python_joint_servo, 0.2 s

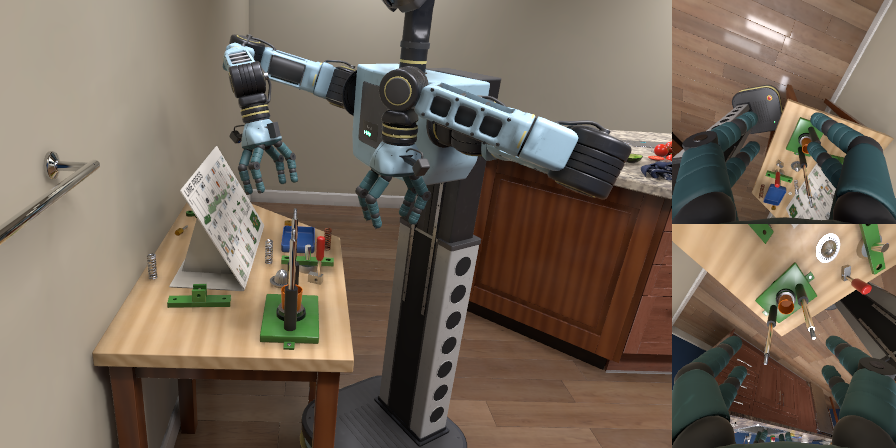R joints 108 40 -100 114 -65 69 50, 384 -35 1088, -11 33 -94, -94 -35 -1, 87, tips 19 -52 131, 19 52 131, -19 52 131, -19 -51 131. L joints 84 86 -63 140 -74 104 46, 303 278 1115, -1 0 -100, 98 -18 -1, 54, tips 18 35 131, 19 -35 131, -19 -36 131, -19 35 131. Torso joints 761. Base. Camera 868 944 1455, -52 -76 -39, -84 54 6
right.servo_j([1.877, 0.691, -1.752, 1.992, -1.131, 1.210, 0.868])
right.gripper.move(0.087)
right.move_thumb(0.019, -0.052, 0.131)
right.move_index(0.019, 0.052, 0.131)
right.move_middle(-0.019, 0.052, 0.131)
right.move_ring(-0.019, -0.051, 0.131)
left.servo_j([1.460, 1.494, -1.094, 2.450, -1.284, 1.813, 0.806])
left.gripper.move(0.054)
left.move_thumb(0.018, 0.035, 0.131)
left.move_index(0.019, -0.035, 0.131)
left.move_middle(-0.019, -0.036, 0.131)
left.move_ring(-0.019, 0.035, 0.131)
torso.move(0.761)
base.move(0.000, 0.000, 0.000)

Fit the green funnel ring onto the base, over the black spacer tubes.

right.servo_j([1.901, 0.933, -1.765, 2.103, -1.132, 1.317, 0.749])
right.move_ring(-0.019, -0.052, 0.131)
left.servo_j([1.460, 1.493, -1.094, 2.451, -1.285, 1.814, 0.807])
left.move_middle(-0.019, -0.035, 0.131)
